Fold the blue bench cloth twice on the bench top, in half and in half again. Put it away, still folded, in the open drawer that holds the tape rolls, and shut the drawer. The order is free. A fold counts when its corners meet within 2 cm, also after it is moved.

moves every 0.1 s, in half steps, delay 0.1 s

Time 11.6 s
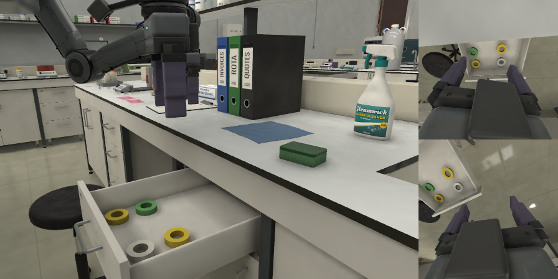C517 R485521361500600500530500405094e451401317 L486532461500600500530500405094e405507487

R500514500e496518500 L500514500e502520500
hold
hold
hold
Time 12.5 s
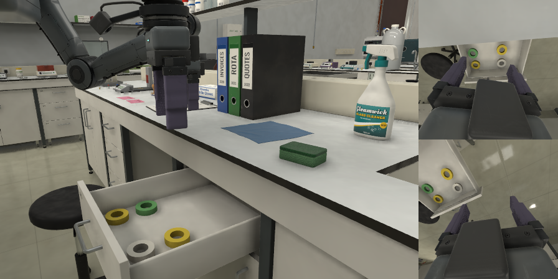C517 R486525361500600500530500405094e451406317 L486536461500600500530500405094e405512487

R518502503504496492500
R524502503506494490500e487520481
R530502503509494488500e483528475
R536500504509492484500e481530473
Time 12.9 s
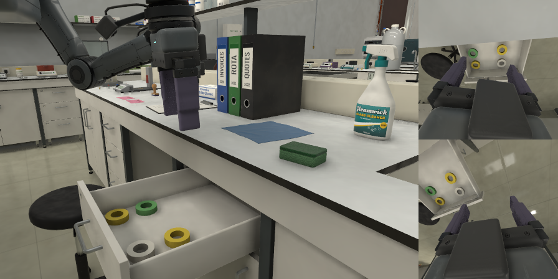C517 R489525361505600504534502406094e449408314 L486536461500600500530500405094e405512487

R540500504509490482500e479532473
R546500504509490480500e477542471
R550500502509490476500e471546469
R554500501509488474500e471550471
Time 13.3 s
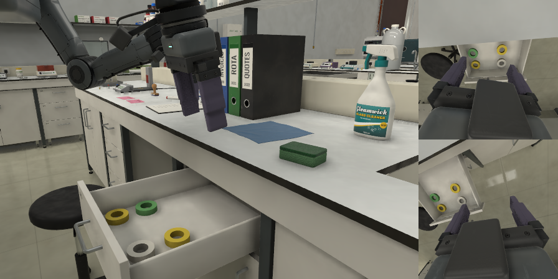C517 R498525362517598512540504409094e445416308 L486536461500600500530500405094e405512487

R558500499507488472500e469558470
R560500497505488472500e469568472
R562500497503490470500e471576477
R560500497502490468500e473580485
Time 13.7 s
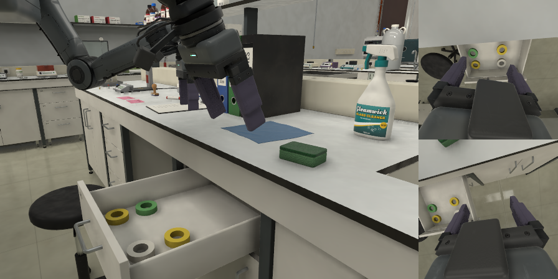C517 R513525362538590520550498414094e438428302 L486536461500600500530500405094e405512487

R560502495497492470500e473582489
R560506495495494470500e474592495
R556510497493494472500e476596503
R552516495491496474500e477596511
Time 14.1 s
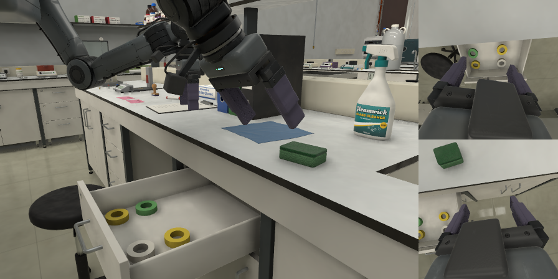C517 R526526361556580521553485417094e432447299 L486536461500600500530500405094e405512487

R552518501489496475500e481598519
R546522506487496477500e485600529
R541526512485498481500e488600539
R537532520483498487500e496596550
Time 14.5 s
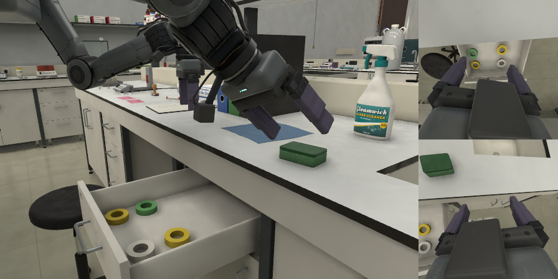C517 R536529361568571518552470420094e428470304 L486537461500600500530500405094e405512487

R535536530480494491500e501592558
R532538540478492493500e505588568
R527542553478488497500e510584577
R525540567476484501500e516574585
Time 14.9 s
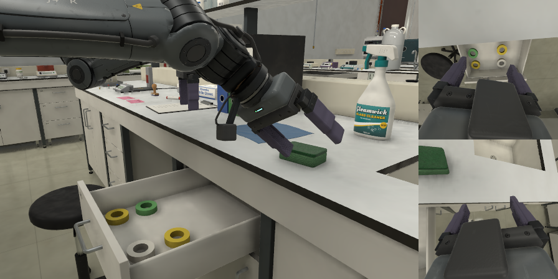C517 R545538369573568510553453430094e428490317 L486536461500600500530500405094e405512487

R524536577474480503500e522564589
R522532591474474505500e526554593
R517528599474470505500e527544595
R513520607474468505500e528534593
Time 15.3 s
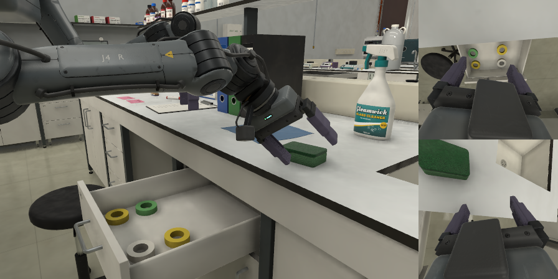C517 R550546388569572509566443450094e433505337 L486536461500600500530500405094e405512487

R511512611476468507500e530524594
R507506612476466507500e530518594
R501500612478466507500e526510591
R495498608480466507500e522504587
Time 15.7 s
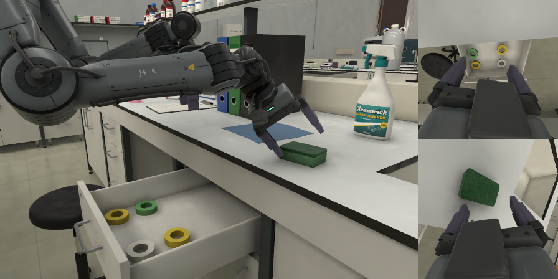C517 R552549412562577512578440480094e440511358 L486536461500600500530500405094e405512487

R491492604482466507500e518500583
R487490597484468509500e514498579
R484488591486472509500e512494575
R480486583488472507500e509492567
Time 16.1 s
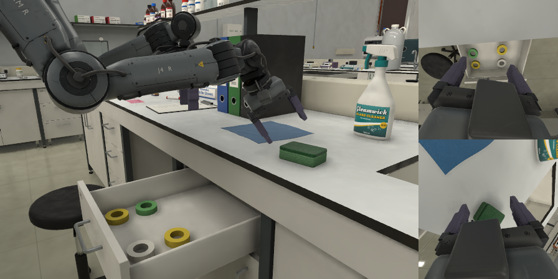C517 R550547433555582515583444506094e444511377 L486537461500600500530500405094e405512487

R478486575490474508500e505490560
R479488567490478508500e503490554
R479486561492478508500e504490548
R480488551494480508500e502490540
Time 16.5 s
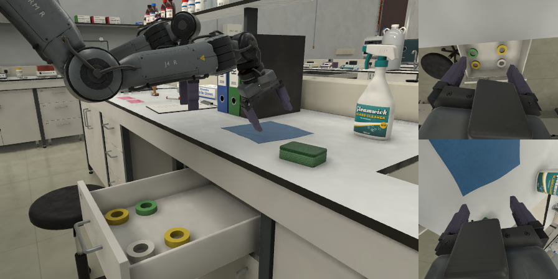C517 R545544452545587518582451529094e446509391 L486537461500600500530500405094e405512487

R482488541496484506500e500490532
R484492533496488504500e499492524
R489494523498492502500e499494518
R493496514498494502500e499498512
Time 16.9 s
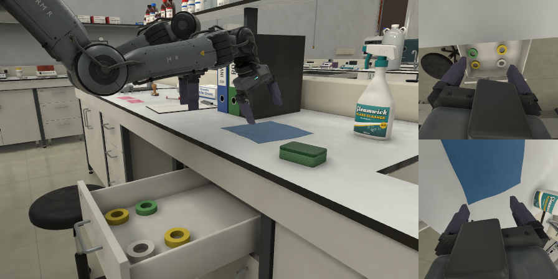C517 R542542460540590520580456539094e446507399 L486536461500600500530500405094e405512487

R496498506e500498506
hold
hold
hold
hold
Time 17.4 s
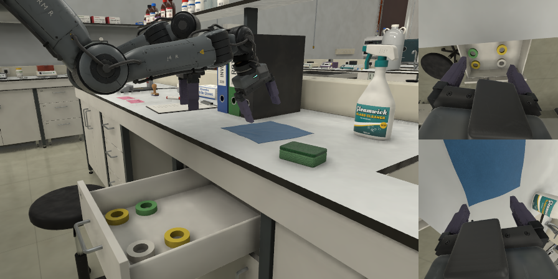C517 R541541462538590520580457542094e446506400 L486536461500600500530500405094e405512487

R500502500 L506500506502506498500
R500504500500500500493 L513502515506512496491
R500506500 L525506525514522493500
R500506500500500500485 L536508536519532489482
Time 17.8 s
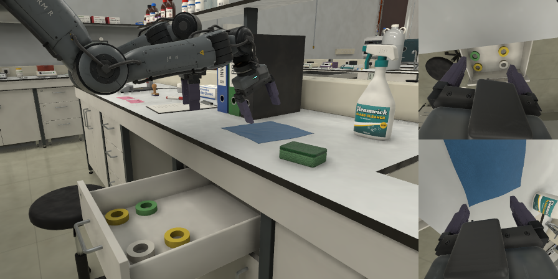C517 R541542462538590520580457542094e446507400 L488537463502600504523503403094e406512488

R500510500 L546508544523538487500
R500514500500500500486 L550508546525542485489
R500516500 L552508549525546485500
R500518500500500500485 L552512549527546485491
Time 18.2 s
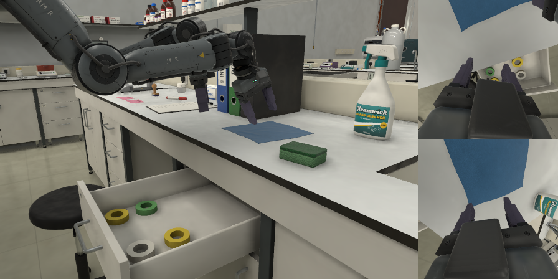C517 R541545462538590520580457542067e446507400 L499539473516597519494520402066e409510496

R500520500 L550514548525546487500
R500522500502500500487 L548518546522546491490
R500522500 L544524544518548497500
R500520502500500500492 L542528542514550505490
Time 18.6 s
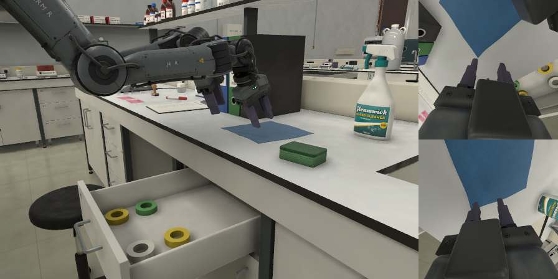C517 R541549462538590521580457542041e446507399 L510543483532591527463539416047e412508506

R502516502 L540532542512552509500
R502514500500500500495 L538534542512552507492
R500510500 L532532538512546507500
R498510500 L527530531512540507497
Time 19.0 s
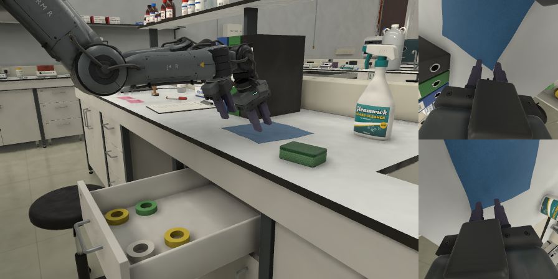C517 R541553462538590520580457542027e446507399 L518550493537590523431543441029e414505511

R500506498 L521520521508528504500
L513512515504518502500
R500502500
L500502502
